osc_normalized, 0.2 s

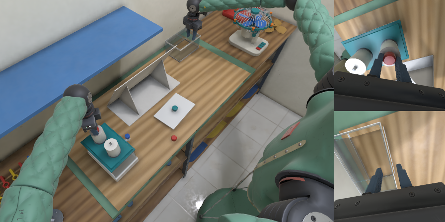R 822 -605 155, 0 0 -100, -99 16 0, 34. L 777 236 242, 0 0 -100, 79 -62 0, 29. Base. Camera 278 432 1021, 33 -46 -82, -82 -57 0

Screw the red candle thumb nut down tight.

[0.000, 0.000, 0.000, 0.000, 0.000, 0.000, 0.38, -0.002, -0.001, 0.000, 0.006, 0.001, -0.618, 0.69, 0.000, 0.000, 0.000]
